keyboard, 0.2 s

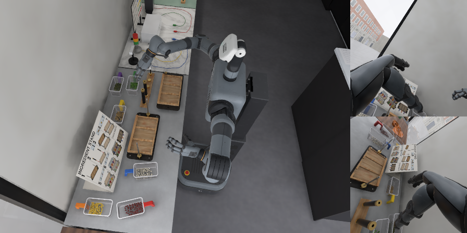R -157 1099 1051, -28 94 17, -52 0 -86, 96, tips 17 -13 122, 29 106 123, 6 107 125, -13 40 67. L 69 1102 578, -60 12 79, 74 44 50, 96, tips 17 13 122, 29 -106 123, 6 -107 125, -18 -107 121. Base. Camera 1462, 4 84 55, 100 -5 0

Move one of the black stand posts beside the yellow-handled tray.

R> f3 thumb 0 3 1 index 0 -3 0 middle 0 -3 0
